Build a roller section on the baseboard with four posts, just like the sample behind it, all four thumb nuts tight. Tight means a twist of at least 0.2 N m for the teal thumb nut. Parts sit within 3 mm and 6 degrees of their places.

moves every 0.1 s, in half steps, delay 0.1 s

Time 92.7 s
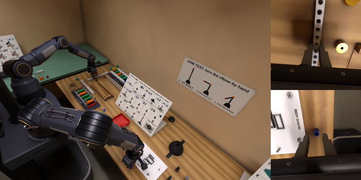C540 R519719342500600500426500433030e481596318 L417729553500600500565500424014e377619508

L498448498502502498500
L489422489500508498500e473434497
L478408480500518500500
L464414470500528500500
L455428461500534500500
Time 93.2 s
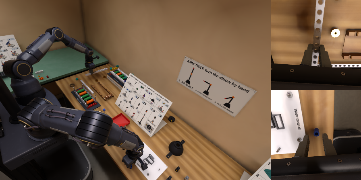C540 R519719342500600500426500433030e481596318 L413711550500600501558500418014e372605507

L453448459498536500500
L455458459498538500500
L459468457500538500500
L462472454500538500500
L470476449498536500500
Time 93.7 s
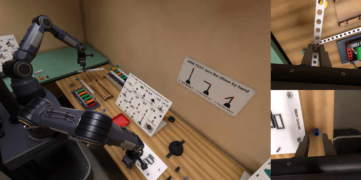C540 R519719342500600500426500433030e481596318 L402699538501600500526500403014e360586502

L474480447500536502500
L481484442500538500500
L487488439500538500500
L493492436500538500500
L498496434498538500500
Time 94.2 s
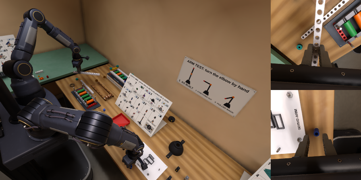C540 R519719342500600500426500433030e481596318 L397694523500600501490501400014e353577496

L500498434498536500500
L502498431500536500500
L504498429500538500500
L504500431500536500500
L502500431500536500500
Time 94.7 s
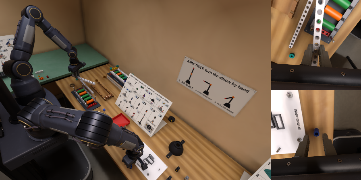C540 R519719342500600500426500433030e481596318 L398694504500600500456500410014e354572492

L502498429500538500500e507492491
L502498433498536500500e507494493
L501500441498530498500e513494492
L501500454500524498500e513494492
L498500468500516500500
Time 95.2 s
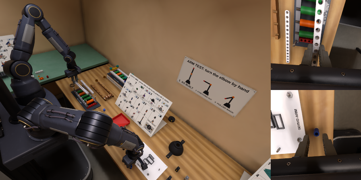C540 R519719342500600500426500433030e481596318 L399694487500600500429500429014e357569489

L500498486500508500500
L500498496
hold
hold
L498516500
L498530498
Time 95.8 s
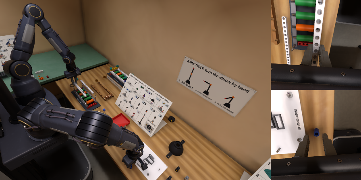C540 R519719342500600500426500433030e481596318 L399694484500600500425500433014e358568488

L496530500
L498522500
L498520500
L498520498
L498518500
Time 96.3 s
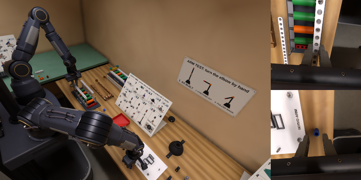C540 R519719342500600500426500433030e481596318 L399701484500600500426500433014e364573491

L498516500
hold
hold
hold
hold
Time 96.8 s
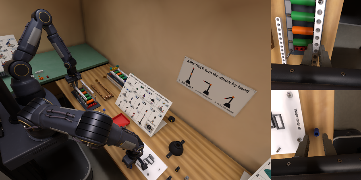C540 R519719342500600500426500433030e481596318 L399704484500600500426500433014e367575492

L498500500502500504500
L498500500505500505500
L498498500507500505500
L498498500507500505500
hold
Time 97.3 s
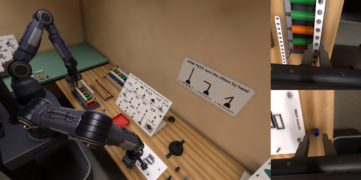C540 R519719342500600500426500433030e481596318 L399704484497600503425500433014e370574490

hold
hold
hold
L498500498498500496500
L498500500495500495500
L498498500496500496500
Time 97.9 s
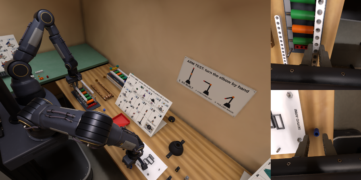C540 R519719342500600500426500433030e481596318 L399705484496600504425500433014e371574490

hold
hold
hold
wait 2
L496502498
hold
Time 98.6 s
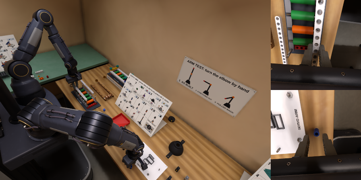C540 R519719342500600500426500433030e481596318 L399704484497600502425500433014e369574491

L498500500
hold
hold
L498508500
L498518498
L498522498
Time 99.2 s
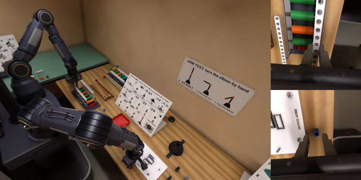C540 R519719342500600500426500433030e481596318 L399705484497600502426500433014e370575491

L498518500
L496512500
hold
hold
hold
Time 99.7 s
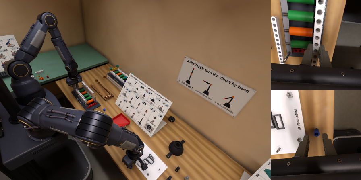C540 R519719342500600500426500433030e481596318 L399710484498600502425500433014e374578492

L498512500
L498528500
L498536500
L498534500
L498526498
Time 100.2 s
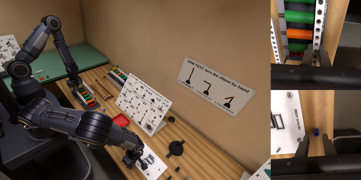C540 R519719342500600500426500433030e481596318 L399716484497600502425500433014e378582493

L498518498
L498510500
hold
hold
L498500500
L498500500500500500510
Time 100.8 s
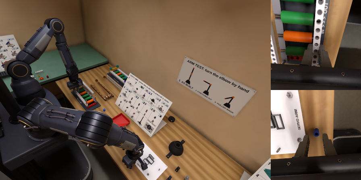C540 R519719342500600500426500433030e481596318 L399719484498600502425500433014e382585493

hold
hold
hold
hold
hold
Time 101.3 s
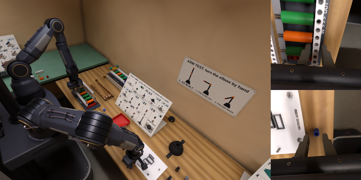C540 R519719342500600500426500433030e481596318 L399719484498600502425500433024e382585493

L498496500
L498474500
L496450504500500500506
L497434527
L496430555
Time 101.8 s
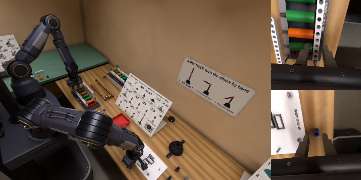C540 R519719342500600500426500433030e481596318 L399712485498600502425500433030e377581493

L496454583498500498500
L496482601
L495498609498500498500
L497504609
L496514607500498498500
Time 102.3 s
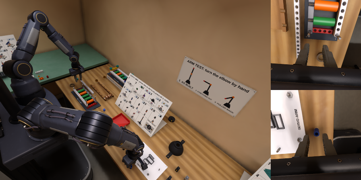C540 R519719342500600500426500433030e481596318 L398704510499600500426499433030e357580498

L495532597500498498500
L497556575500500498500
L498574551
L497568527
L497546508
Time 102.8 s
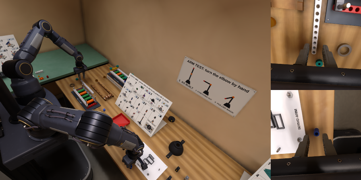C540 R519719342500600500426500433030e481596318 L398718531500600499426499433030e354596508

L498522500e501522508
hold
hold
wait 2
L500498500
hold
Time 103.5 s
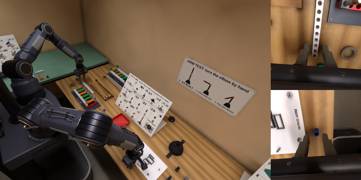C540 R519719342500600500426500433030e481596318 L398722531500600500426500433030e355601509

L500498498
hold
hold
hold
L505514491
L510530485
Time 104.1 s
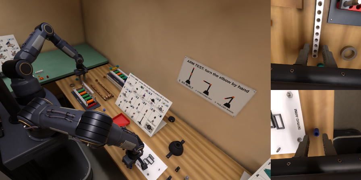C540 R519719342500600500426500433030e481596318 L398722531500600500426500433030e355601509

L510532485
L509524489
L503514494
hold
hold
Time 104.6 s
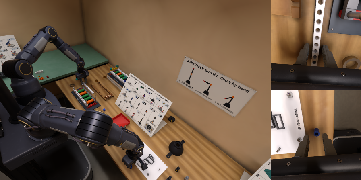C540 R519719342500600500426500433030e481596318 L400729528500600500426500433030e359606510

L500498498500500498470
hold
L498498500
hold
hold
hold
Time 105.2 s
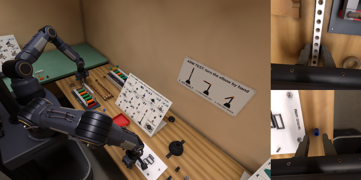C540 R519719342500600500426500433030e481596318 L400729528500600500426500433018e359606510

hold
hold
L498496498
L498478498
L500454498
L505428487
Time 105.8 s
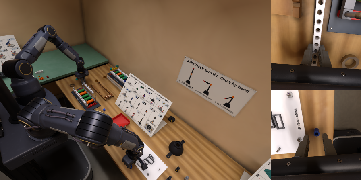C540 R519719342500600500426500433030e481596318 L400725528500600500426500433014e358604510

L509414473
L519414455
L525428439
L530440426
L533450418
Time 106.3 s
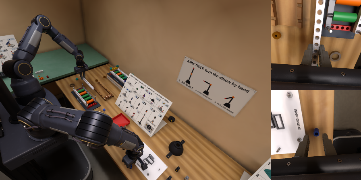C540 R519719342500600500426500433030e481596318 L405705517501600500426501433014e357587503

L531458420
L530462426
L522472445
L514482464500502500500
L506492481
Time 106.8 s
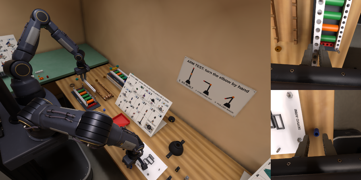C540 R519719342500600500426500433030e481596318 L413695499500600500426501433014e363576494

hold
L496498500498500500500
hold
L498500500
L500502500
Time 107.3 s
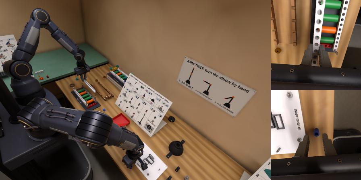C540 R519719342500600500426500433030e481596318 L414694497500600500425500433014e363575493

L498514500
L498528498
L498528498
L498524500
L498520500
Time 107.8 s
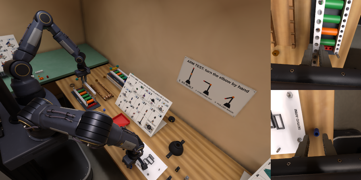C540 R519719342500600500426500433030e481596318 L414700497500600500425500433014e366578495

L498518500
L498518500e507514507
L498516500e507514507
Le504508504
hold
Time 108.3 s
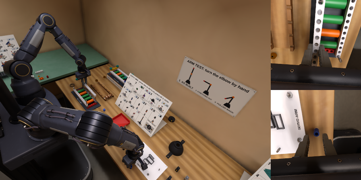C540 R519719342500600500426500433030e481596318 L414705497500600500425500433014e368582497

hold
L498510498
L498520498
L498522500
L498518500
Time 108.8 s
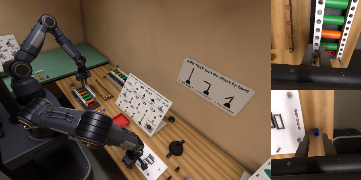C540 R519719342500600500426500433030e481596318 L414708497500600500426500433014e370583497

L498510500
hold
hold
R498512498 L498514498
R496526498 L498528498
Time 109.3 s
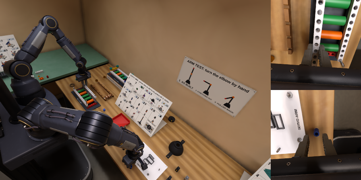C540 R519720342500600500426500433030e481596318 L414710497500600500425500433014e371585498

R496530498 L500536500
R498528498 L498534500
R498524498 L498526500
R498518500 L498520500
R498508500 L498508500502500500500
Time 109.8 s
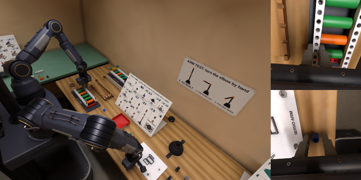C540 R519728341500600500426500433030e484602319 L414719497500600500425500433014e376591500

hold
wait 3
R498498500500500500470 L498500500500500500510
hold
hold
hold
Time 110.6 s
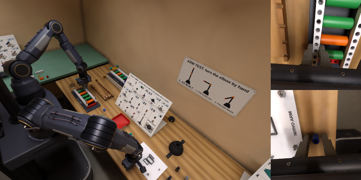C540 R519728341500600500426500433021e484603319 L414719497500600500425500433016e377592500

hold
hold
R498486500 L498488498
R498464500 L498468498
R491440507 L505450493500504500506
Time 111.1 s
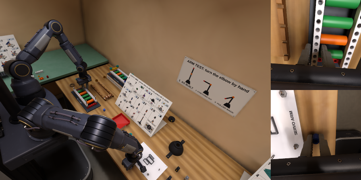C540 R519726342500600500426500433013e484602319 L414717497500600500425500433024e376591499

R482422518 L516444480500510500500
R468424538 L523454473500512500500e495478489
R450440558 L523472473500512500500
R440462571500500500500 L516488482500508500500
R437476578 L507496491
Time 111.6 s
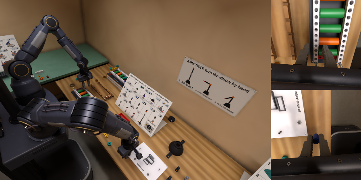C540 R510709351500600500426500433013e478586323 L419706491500600500420500440030e374584496

R433484580
R433488580
R431488581e503482556
R431488579
R431486581
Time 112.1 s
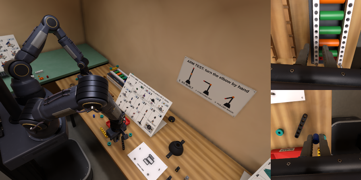C540 R492705373500600500426500433013e477578338 L420706491500600500419500441030e375584496

R431486581
R435488578
R433488580
R433488580
R433488580
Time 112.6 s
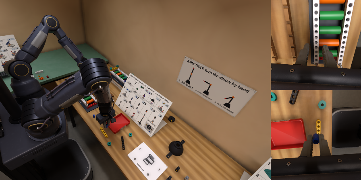C540 R474702396500600500426500433013e476574357 L420706491500600500419500441030e375584496

R433488580e490504566
R432488576
R431488581
R433488580
R435488578
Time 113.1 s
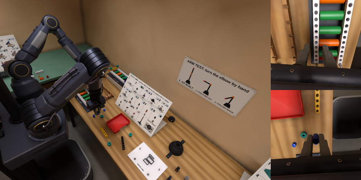C540 R456699418500600499426500433013e471574377 L420706491500600500419500441030e374584496

R433486580
R433488580
R434488576
R434488576
R440488571502500500500e474520553
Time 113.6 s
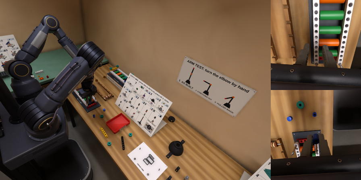C540 R437696440500600499426500433013e463576395 L420706491500600500419500441030e374584496

R451490560
R466494540
R478496523
hold
hold
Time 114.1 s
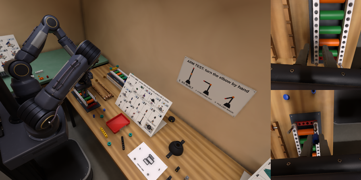C540 R427694452500600500426500433013e457580405 L420706491500600500419500441030e375583496

hold
hold
hold
R502500496
hold
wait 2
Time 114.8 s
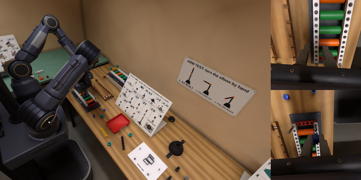C540 R428694452500600500426500433013e457580405 L420706491500600500419500441030e375583496

R502516498
R502532498
R500532498
R498524498
R500520498
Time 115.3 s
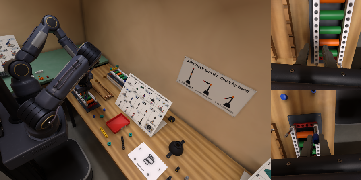C540 R428700452500600500426500433013e457583408 L420706491500600500419500441030e375583496

R500518498
R500512498
hold
hold
hold
R500516496
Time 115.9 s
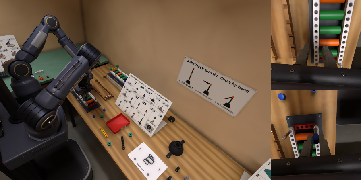C540 R428703452500600500426500433013e457585410 L420706491500600500419500441030e375583496

R500534498
R500542498
R500544498
R500534498
R500522498
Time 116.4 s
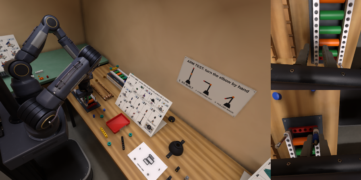C540 R428712452500600500426500433013e456591414 L420706491500600500419500441030e375583496

R500510498
hold
hold
R500500498500500500510
hold
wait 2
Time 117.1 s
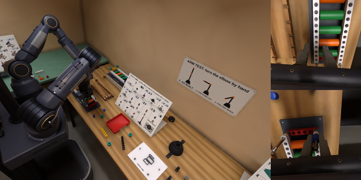C540 R428715452500600500426500433013e455593416 L420706491500600500419500441030e375583496

hold
hold
R500486498
R500464498
R509448487500502500506 L502486496
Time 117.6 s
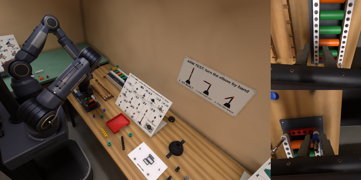C540 R428714452500600500426500433023e455592415 L420706491500600500419500441030e375583496

R527444471500506500500 L503462492
R549458450500510500500 L515450470
R565484436500514500500e545478438 L529456440
R574502427500516500500e547490440 L543470416
R576508427500514502500e541490441 L549486406
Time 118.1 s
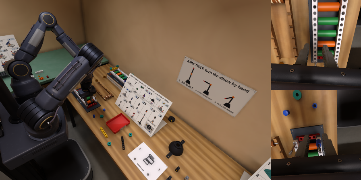C540 R437704443500600500421500439029e462582403 L423698485501600500419501441030e374578492

R574508427500514500500e535490441 L549496402500498500500
R574508427500516500500e533494442 L549500402
R572508427500516500500e531496440 L549498404
R572508429500514500500 L549498404
R574506429500514498500 L549498402
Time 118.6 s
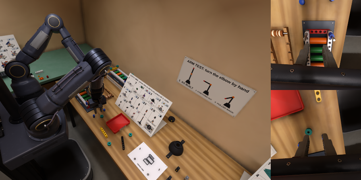C540 R458706423499600501413500451029e472580386 L437696459500600500420500440030e391578480

R576506427498516498500 L549498402
R576508427498516500500 L549500402498498500500
R574508427500516500500 L551500401
R572506429500514500500 L549498404
R574506429500514498500 L547498402
